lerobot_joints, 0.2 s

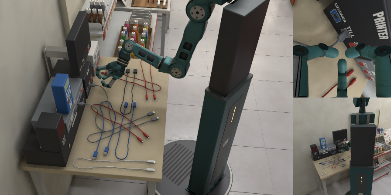R joints -21 5 105 38 -94 40, 467 247 66, 61 41 -68, 77 -51 38, 16, tips 0 -17 136, 14 8 135, -14 8 135. Torso joints 715. Base. Camera -583 1110 1220, 47 -55 -69, -75 -66 1
{"j1.pos": -21.1, "j2.pos": 5.1, "j3.pos": 105.1, "j4.pos": 37.7, "j5.pos": -94.2, "j6.pos": 40.0, "grip.pos": 11, "thumb_x.pos": 0.0, "thumb_y.pos": -16.8, "thumb_z.pos": 135.6, "index_x.pos": 13.6, "index_y.pos": 7.8, "index_z.pos": 135.4, "middle_x.pos": -14.0, "middle_y.pos": 8.1, "middle_z.pos": 135.3, "t1.pos": 714.8, "forward.pos": 0.0, "left.pos": 0.0, "turn_left.pos": 0.0}

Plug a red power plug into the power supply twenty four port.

{"j1.pos": -15.4, "j2.pos": 7.0, "j3.pos": 106.7, "j4.pos": 38.5, "j5.pos": -101.3, "j6.pos": 44.1, "grip.pos": 7, "thumb_x.pos": 0.0, "thumb_y.pos": -14.9, "thumb_z.pos": 134.9, "index_x.pos": 11.8, "index_y.pos": 7.1, "index_z.pos": 134.5, "middle_x.pos": -12.3, "middle_y.pos": 6.9, "middle_z.pos": 134.4, "t1.pos": 714.8, "forward.pos": 0.0, "left.pos": 0.0, "turn_left.pos": 0.0}
